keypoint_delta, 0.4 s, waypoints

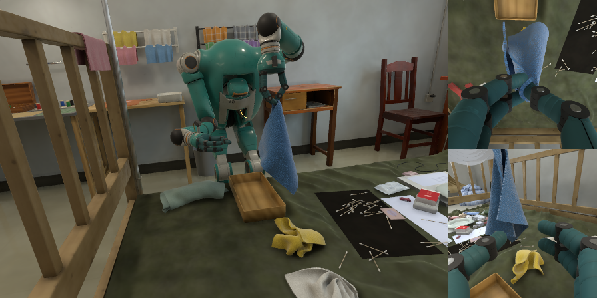R -21 284 893, 81 1 -58, -58 -1 -81, 35, tips 0 -27 145, 12 25 147, -12 26 146. L 156 125 832, 3 98 -19, 99 -1 13, 0, tips 0 6 145, 12 -1 145, -12 -2 147. Base. Camera 597, -2 32 95, 100 6 0

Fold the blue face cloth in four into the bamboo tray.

R500500500497500496503500504t500500500i500500500m500500500 L505499499498502512501500501t500471481i500521487m500525485
